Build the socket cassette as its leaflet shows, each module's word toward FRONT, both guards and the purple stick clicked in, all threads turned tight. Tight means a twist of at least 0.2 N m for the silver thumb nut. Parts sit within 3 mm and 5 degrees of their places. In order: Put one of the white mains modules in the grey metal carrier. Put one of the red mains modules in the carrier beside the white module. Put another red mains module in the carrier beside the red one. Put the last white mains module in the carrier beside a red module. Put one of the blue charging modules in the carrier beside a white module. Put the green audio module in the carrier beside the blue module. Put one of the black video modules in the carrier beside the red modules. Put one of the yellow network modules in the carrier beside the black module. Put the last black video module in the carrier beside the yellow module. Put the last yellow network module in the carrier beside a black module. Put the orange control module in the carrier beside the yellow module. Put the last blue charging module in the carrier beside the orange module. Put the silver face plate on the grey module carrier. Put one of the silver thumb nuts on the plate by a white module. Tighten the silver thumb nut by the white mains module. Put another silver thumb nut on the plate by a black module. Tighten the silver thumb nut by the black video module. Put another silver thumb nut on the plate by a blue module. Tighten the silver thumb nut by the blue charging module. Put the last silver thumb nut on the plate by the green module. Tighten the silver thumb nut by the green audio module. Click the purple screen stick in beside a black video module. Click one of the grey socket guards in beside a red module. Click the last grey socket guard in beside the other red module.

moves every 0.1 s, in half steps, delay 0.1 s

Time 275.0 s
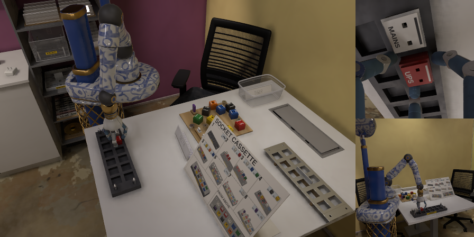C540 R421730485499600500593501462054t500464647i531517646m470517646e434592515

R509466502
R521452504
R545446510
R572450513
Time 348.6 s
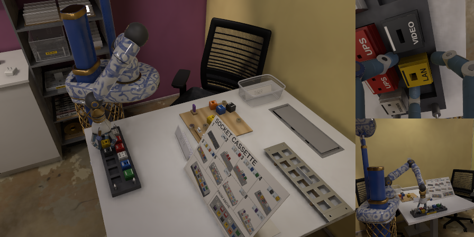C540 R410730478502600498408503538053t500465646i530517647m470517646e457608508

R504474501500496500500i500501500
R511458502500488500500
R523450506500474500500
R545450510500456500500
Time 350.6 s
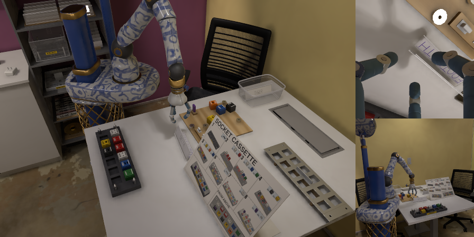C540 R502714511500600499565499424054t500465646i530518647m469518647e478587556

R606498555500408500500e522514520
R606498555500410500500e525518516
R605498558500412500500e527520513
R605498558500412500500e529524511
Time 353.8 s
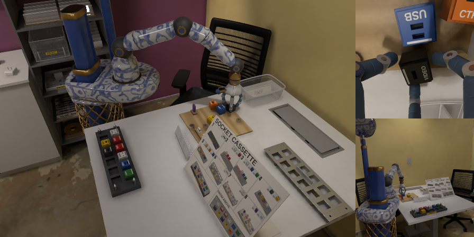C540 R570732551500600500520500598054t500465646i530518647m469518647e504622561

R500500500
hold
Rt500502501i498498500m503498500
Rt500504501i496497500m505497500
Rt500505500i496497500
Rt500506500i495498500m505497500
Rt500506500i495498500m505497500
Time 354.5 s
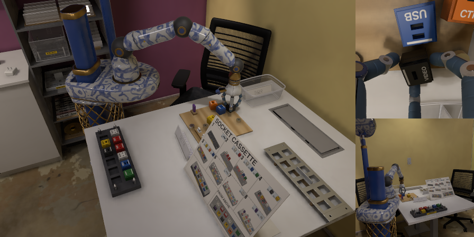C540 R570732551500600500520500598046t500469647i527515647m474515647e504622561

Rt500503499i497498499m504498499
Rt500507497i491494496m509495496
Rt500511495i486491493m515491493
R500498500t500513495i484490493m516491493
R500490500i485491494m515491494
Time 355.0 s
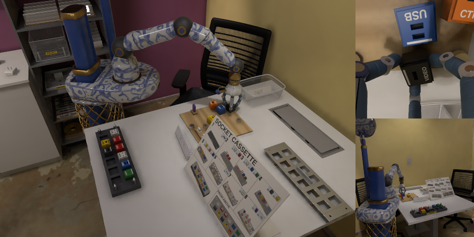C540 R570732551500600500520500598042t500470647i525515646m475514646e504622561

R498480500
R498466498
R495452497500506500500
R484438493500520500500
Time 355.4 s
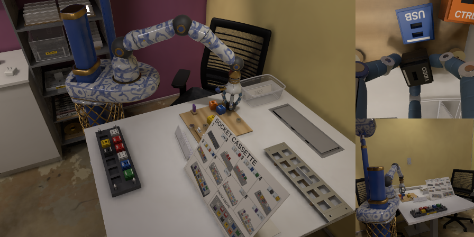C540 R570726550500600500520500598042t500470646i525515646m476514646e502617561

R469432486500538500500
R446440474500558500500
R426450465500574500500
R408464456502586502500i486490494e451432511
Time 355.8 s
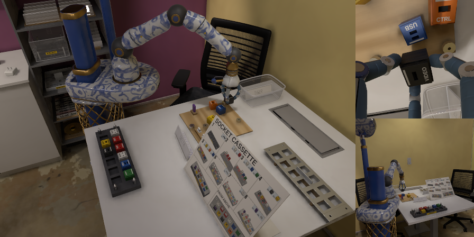C540 R561714546501600500551500586042t500470646i525515646m476514646e494603562

R395476453502592502500
R389484450500594502500
R389488450500594502500
R387490450502596502500
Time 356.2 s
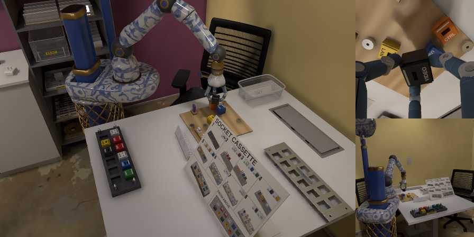C540 R539709536501600500594499535042t500470646i525515646m476514646e483590564

R387492450502594502500
R387494450500594502500
R389496450500594502500
R389498452500594502500
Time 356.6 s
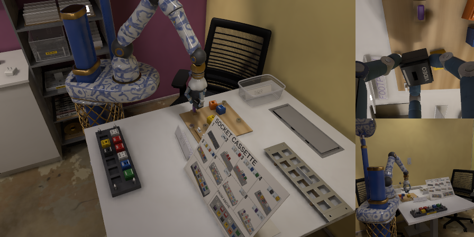C540 R516707526501600500594499467042t500470646i525515646m476514646e473583563

R387500452500594502500i487489494m514491494
R386500455500594500500e474486493
R386500455500594500500
R386500456502592502500
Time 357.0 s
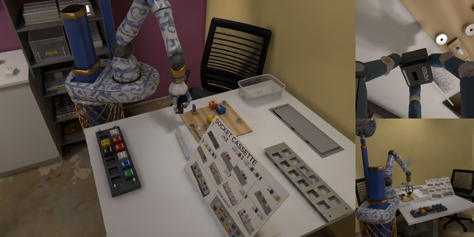C540 R492707516502600500551499414042t500470646i526514646m476514646e467579560

R384502455502594502500
R384502457500594502500
R385502461500594502500
R385502463500594502500
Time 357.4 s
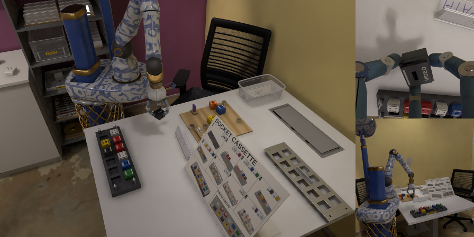C540 R467707507502600500484500401042t500470646i526514646m476514646e462578554

R381504463500594502500
R383504465500592500500
R382502467500592500500e501520449
R380502470502594502500e503526442
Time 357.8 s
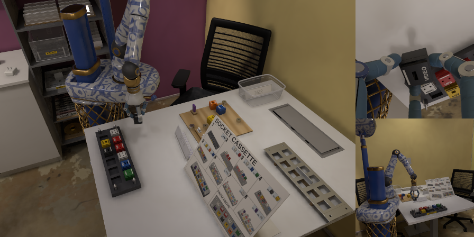C540 R442708500502600500424502435042t500470646i526514646m476514646e460581544

R385504473502592502500e498530433
R387512475500592502500m513490494e492536424
R394520477500588502500e487544421
R413534482500576502500e483550420
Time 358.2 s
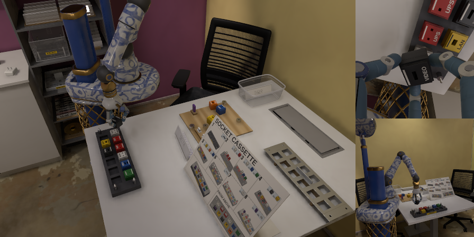C540 R418710494502600500400502498042t500470646i526514646m476514646e458588528

R435548488500560500500e480550426
R460554493500540500500
R481552497500520502500
R494540499498508502500
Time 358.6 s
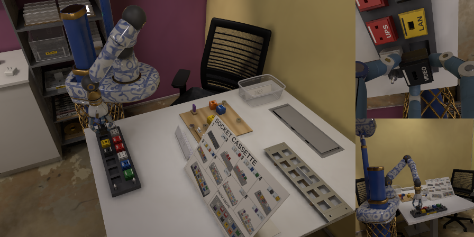C540 R405720492502600500407502537042t500470646i526514646m476514646e455599515

R500524500
R500510502
hold
hold
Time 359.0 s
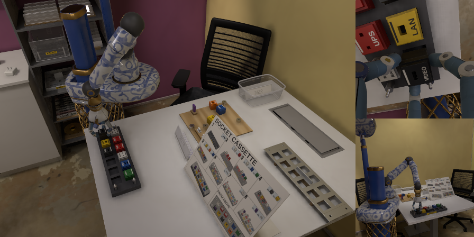C540 R405725492501600499408501539042t500470646i526514646m476514646e454600513

hold
R500502498
R500506498500500498500
R500510498
R500510500500500498500
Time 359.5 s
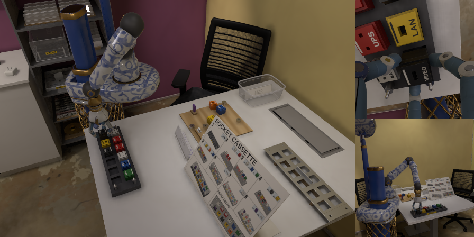C540 R405725492502600499408502539042t500470646i526514646m476514646e453601512

R502510500
R502510500
R500510500
R500512500
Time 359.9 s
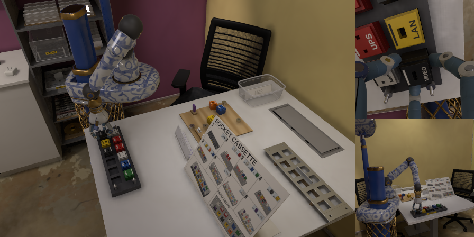C540 R405728492502600499408503539042t500470646i526514646m476514646e452602510

R500514498
R500512498
R502508500m512490494
R502504500
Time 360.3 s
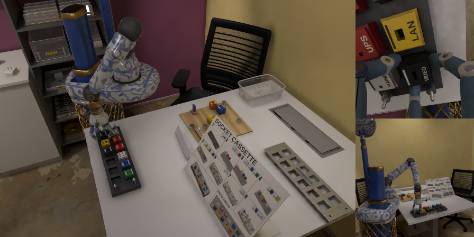C540 R405730492502600499408503539042t500470646i526514646m476514646e452604509

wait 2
Rt500508497i492494497m508494497
Rt500501500i499499500m501499500
Rt500499500i501500500m499500500
Rt500498500i501500500m499500500
Rt500498500i502501500m498501500
Rt500498500i502501500m498501500
Rt500498500i503501500m497501500
Rt500498500
Ri501501500m498501500
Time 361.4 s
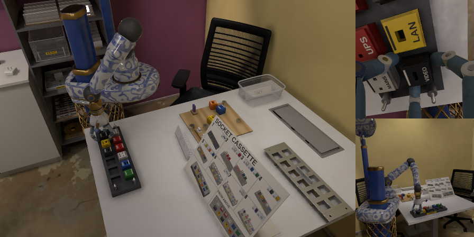C540 R405731492502600499408503539052t500465647i530517646m471517646e452604509

Ri501501500m498501500
R500498500
R500490500
R502476500500498500500
R508460500500494500500
R525450503500488500500
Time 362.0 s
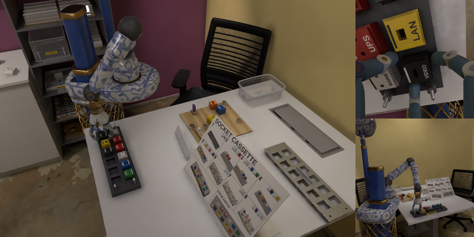C540 R405727492503600499407503538054t500465647i531517646m470517647e453600512

R548448507500478500500
R576456512500468500500
R601470516500460502500
R619482518500456502500e555474577
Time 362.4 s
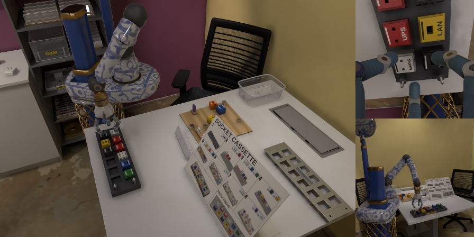C540 R418717493502600499402503520054t500465647i531517646m470517647e461591527

R630490522500454500500e553480577
R633496526500452500500
R632498528500452500500
R632496528500454500500
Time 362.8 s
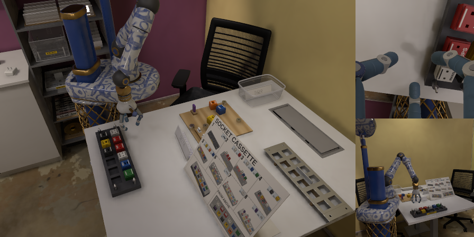C540 R445715498501600499401501485054t500465647i531517646m470517647e471587543

R632496530500454500500
R632496532500452500500
R628496533500452498500
R629496535500454498500
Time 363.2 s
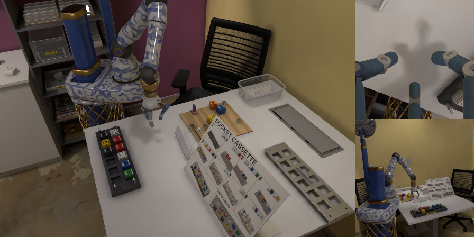C540 R473714504500600499412500452054t500465647i531517646m470517647e478588557

R631496536502454500500
R629498537500454500500e533522547
R627498537500452498500e533526543
R627496539500452498500e531528535
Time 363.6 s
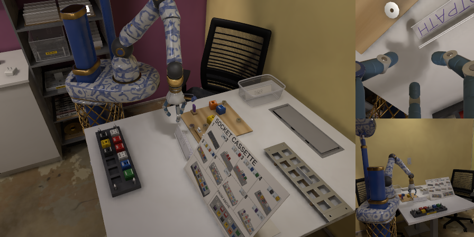C540 R501714512500600499434500425054t500465647i531517646m470517647e486593568

R627496539502454500500
R623500538502454500500
R615504535500458498500
R597510530500464498500
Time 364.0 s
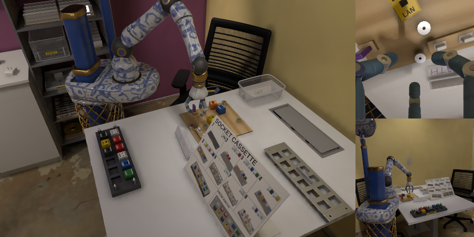C540 R528714521499600500463500407054t500465647i531517646m470517647e493600573

R572518523500474498500
R547524513502482498500
R521522504
R506516501500498498500
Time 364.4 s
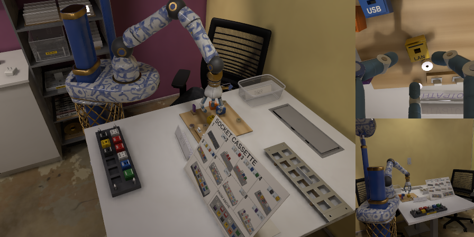C540 R542718525499600500481500402054t500465647i531517646m470517647e497607573

hold
hold
R500500498
R500500498
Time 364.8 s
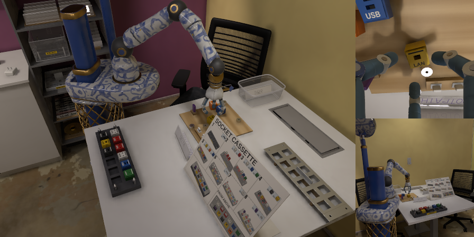C540 R542719525500600500481500402054t500465647i531517646m470517647e497607573

hold
hold
R500504498
R500510498
R500520498
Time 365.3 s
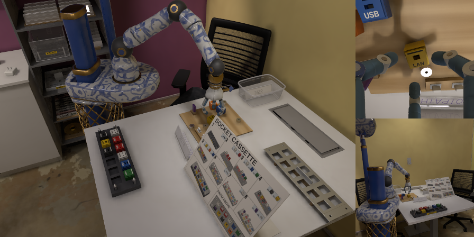C540 R542720525500600500481500402054t500465647i531517646m470517647e498607572

R498528498
R498532498500498500500
R498534498
R498532498
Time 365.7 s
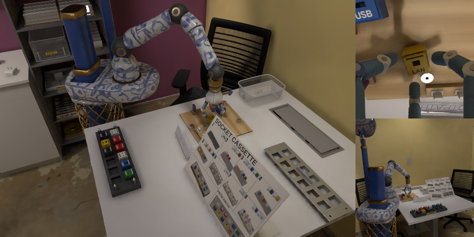C540 R542727524500600500481500402054t500465647i531517646m470517647e500611571

R500524500
R500516500
R500510500
R500504500
